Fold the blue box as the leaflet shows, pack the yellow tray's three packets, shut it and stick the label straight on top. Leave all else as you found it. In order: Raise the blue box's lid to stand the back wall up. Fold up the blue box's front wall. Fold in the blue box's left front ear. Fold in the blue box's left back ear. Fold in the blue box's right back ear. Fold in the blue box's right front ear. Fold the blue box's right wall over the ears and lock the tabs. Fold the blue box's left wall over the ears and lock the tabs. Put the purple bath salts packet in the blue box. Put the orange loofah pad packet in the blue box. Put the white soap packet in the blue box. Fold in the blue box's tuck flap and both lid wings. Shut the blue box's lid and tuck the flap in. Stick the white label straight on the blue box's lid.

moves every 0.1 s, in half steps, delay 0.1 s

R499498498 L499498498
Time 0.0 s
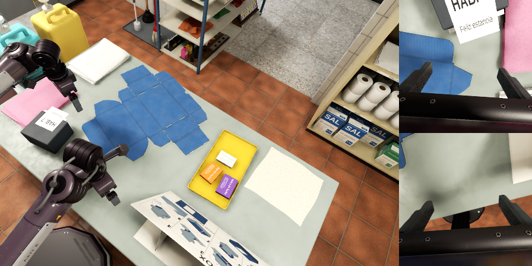C558 R447689313500600500568500427110e405651234 L399694398500600500432500573110e350645330

L501498497
L508494498501502497500
L522488501505508496500
L537480504507512492500
L552474507508516489500
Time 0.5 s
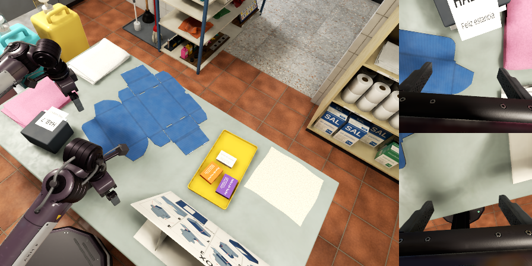C558 R447689313500600500568500427110e405651234 L402693399502600501434500575110e351645331

L565466507509522487500
L579460507513526485500e513486523
L590452504516530483500e512486525
L600446501520536482500e514482529
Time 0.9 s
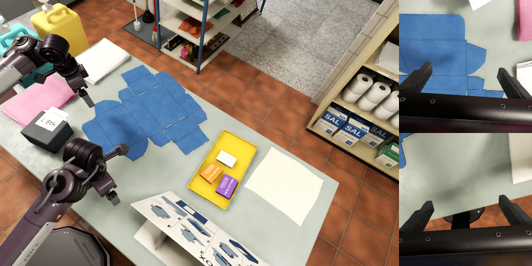C558 R447689313500600500568500427110e405651234 L416686401512599508447500585110e353642335

L607438498521540479500e517476532
R498500496 L612432494524544480500e519472535
L618428487528548480500e520470537
L618426478530550479500e520468537
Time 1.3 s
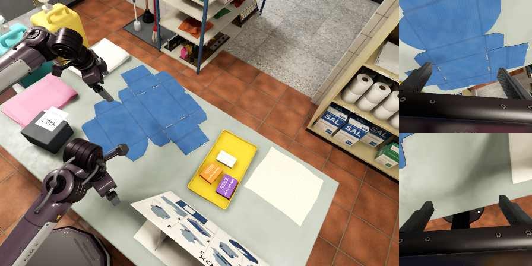C558 R447689313500600500568500427110e405651234 L440673401529594517474490596110e357638341

L617424471533552480500e520466537
L614424466537554480500
L610426461540556481500
R499498498 L601430457542558482500
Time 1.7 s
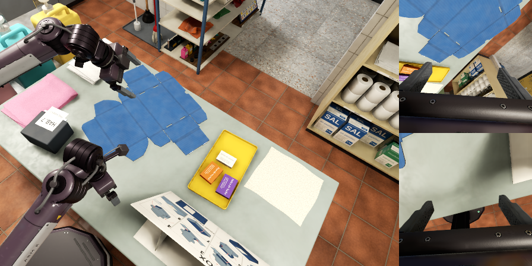C558 R447689313500600500568500427110e405652234 L466657396551583524510467594110e361631349

L593436454546560485500e516452539
L583444452549560486500e516448539
L572452455549558488500e514446535
L562460458552558489500e514446533
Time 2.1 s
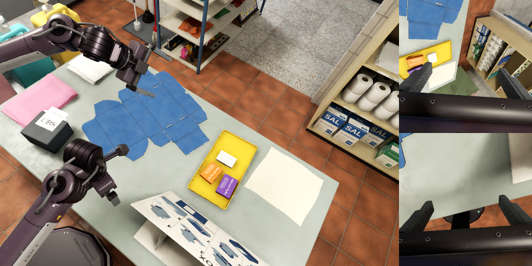C558 R447689313500600500568500427110e405652234 L487644386570568523542436565110e365621357

L550468465553556490500e511446532
L538478473554556492500e509446529
L527484483555554494500e508444527
L515490491555552494500e506444526
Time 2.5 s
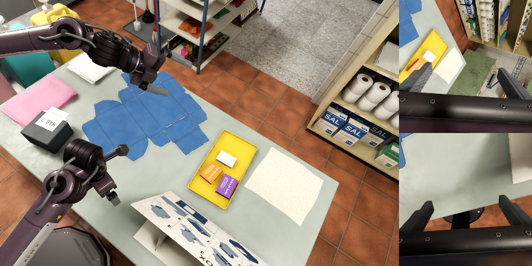C558 R447689313500600500568500427110e405651234 L500637379582556514554417512110e366609364

L504496500554552497500e504446522
L494498512552548498500e503446521
L487500519550546498500e501448517
L478502528549544501500e500452513
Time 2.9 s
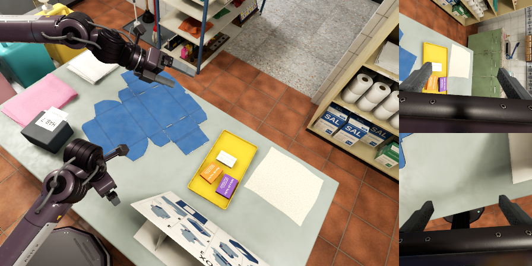C558 R447689313500600500568500427110e405652234 L502637379587550503546422458110e366597370

L471502536547542502500e499456512
L466502540543540502500e495454509
L459500544541536503500e494456510
L455498546537534504500e494460505
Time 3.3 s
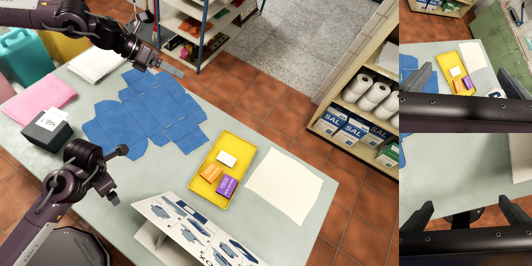C558 R447689313500600500568500427110e405652234 L496638387585551493527445421110e364587373

L452496545533532504500e496468506
L452494545530530503500e495470503
L455494541529526504500e499470503
L456492538524522504500
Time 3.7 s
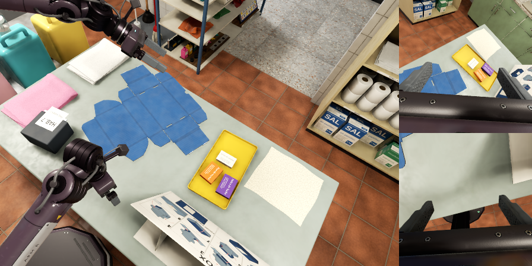C558 R447689313500600500568500427110e405652234 L486637398581557486505469405110e360578376

L458492533520520504500
L463492529518518505500
L467492524515514504500
L473494517511510504500
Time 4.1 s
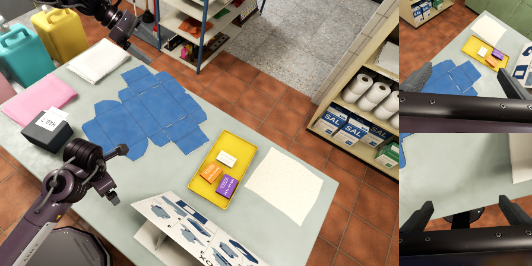C558 R447689313500600500568500427110e405651234 L477636407577562484491485402110e358573377

L480496509507508501500
L489496505504504500500
hold
hold
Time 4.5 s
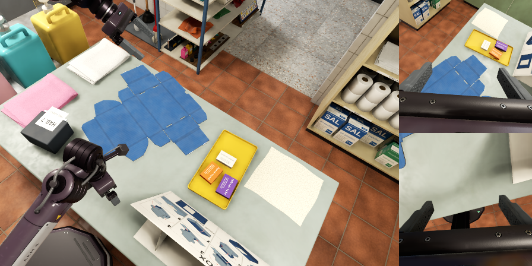C558 R447689313500600500568500427110e405651234 L473635410575564483485491402110e356571378

L499498494
hold
hold
hold
L497496495
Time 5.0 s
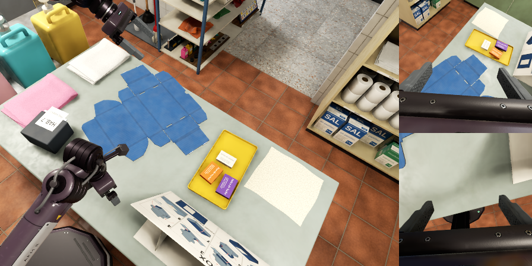C558 R447689313500600500568500427110e405651234 L473635410575564483485491402110e356571378

L497496493
hold
hold
hold
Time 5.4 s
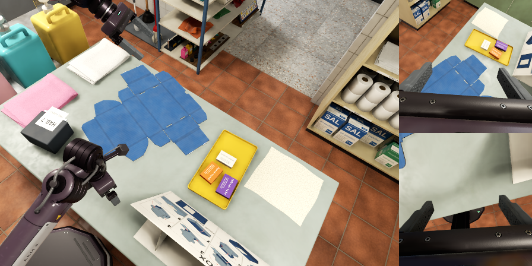C558 R447689313500600500568500427110e405651234 L473635410575564483485491402110e356571378

R500498500
R504492509503500496500
R511480524506500490500
R516466539513500485500
R520452557517498481500
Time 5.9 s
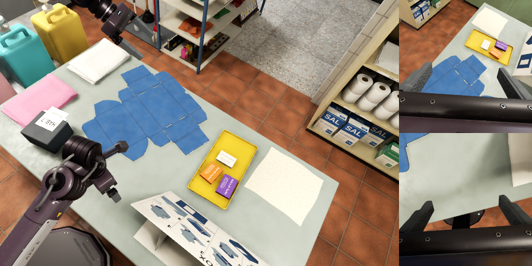C558 R448687316503600502568499427110e407651235 L473635410575564483485491402110e356571378

R521438572522498476500e540492530
R520424584527496474500e545488534
R512410592531494472500e556482535 L498496496
R503400596535494470500e565476535
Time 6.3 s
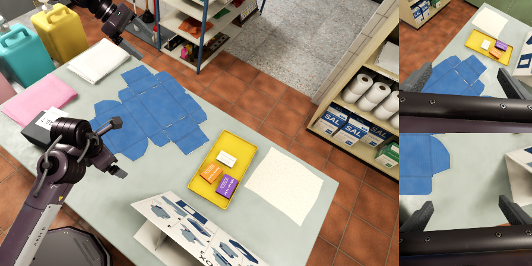C558 R453674332520596519569499428110e416650239 L473635410575564483485491402110e356571378

R491394597540492472500e569470538
R478390594541488474500
R466392587540484477500
R454400577537480480500e574450536
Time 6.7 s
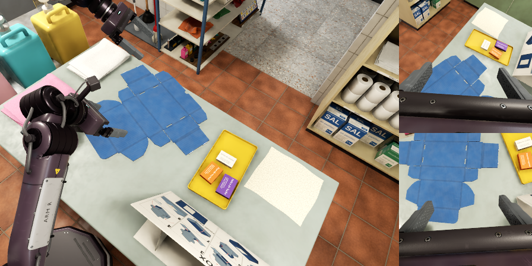C558 R451651354538581546574504433110e432643247 L473635410575564483485491402110e356570378

R444414564534478484500e573442537
R441430548528476489500e572434530
R444450531521476492500e569428525
R450472515513478494500e567422519
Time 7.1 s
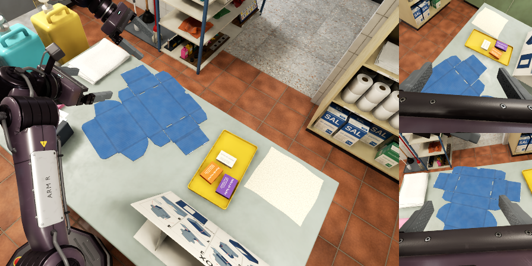C558 R439632369538561570584509447110e448631254 L473635410575564483485491402110e355570378

R462490500505480497500e560420516
R479504488500484500500e555418509
R496516478494490501500e546420505
R512522470489496501500e540420501
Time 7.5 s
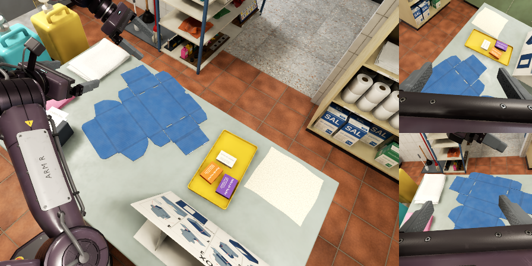C558 R431630371529556578591509460110e461613257 L473635410575564483485491402110e355571378

R527524463487502500500e535422499
R536524459485506501500e530426497
R542522458486508502500e523434492
R544516457486510502500e517446490
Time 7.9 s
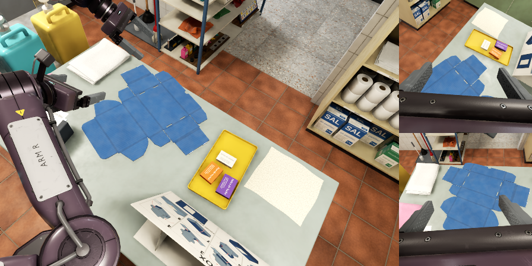C558 R436635364529563572591505459110e469596257 L473635410575564483485491402110e355570378

R543512460487512502500e512454492
R538508464489512501500e506464495
R528506471493510499500e503474496
R519502480496506500500e500480496
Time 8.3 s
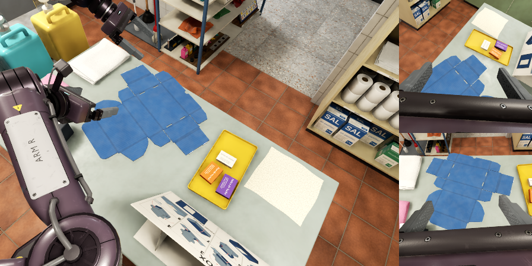C558 R446639356534569564588502452110e472586255 L473635410575564483485491402110e355570378

R510500489497504499500e504488500
R504498494
hold
hold
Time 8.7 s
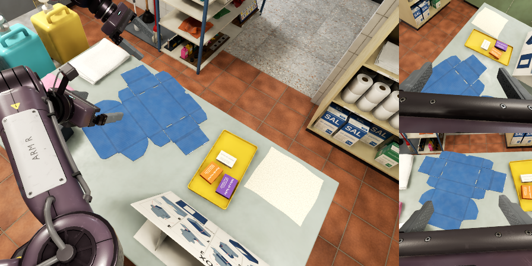C558 R449639353537570561586500449110e473583254 L473635410575564483485491402110e355571378

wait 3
R497498495
hold
hold
R500498496
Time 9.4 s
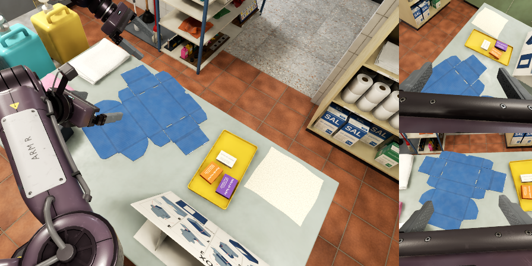C558 R449639353537570561586500449110e473583254 L473635410575564483485491402110e355570378

B500499501
R498498496 B499496502
B498492504
B498487505
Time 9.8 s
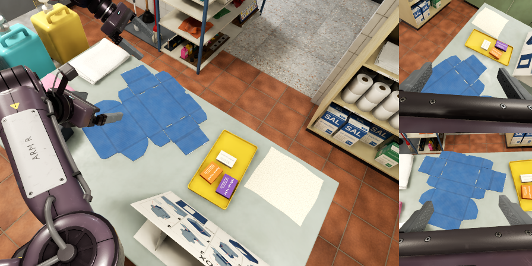C558 R449639353536571561586500449110e473583254 L472635410575564483485491401110e355570377

B497484507
B496480509
B496476511
B496473513
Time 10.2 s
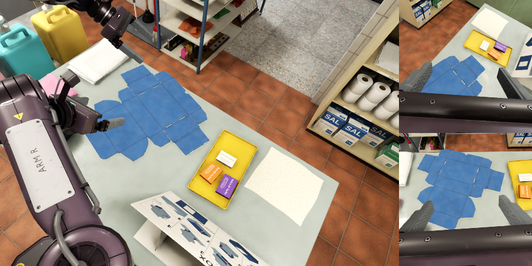C558 R451639348535570562587500451110e477583250 L473635405576564485488491401110e356570371

B495470514
B494466515
B494462517
B493460519
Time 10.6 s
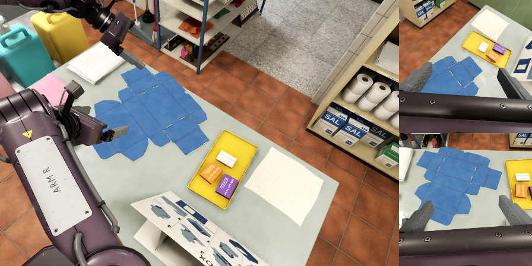C558 R454639341532571563589500455110e485583245 L474635399576564488492491401110e359570360

B493457520
B492454521
B492450523
B491448524
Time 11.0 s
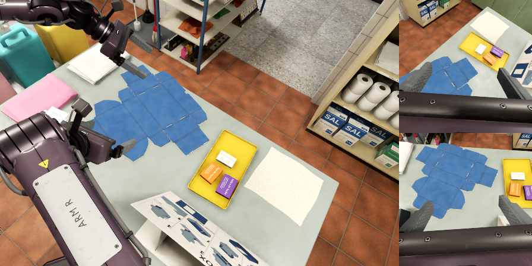C558 R460639330528570565592500461110e496583237 L476635390577564493499491400110e363570344

B491445525
B491443526
B491441527
B490440528
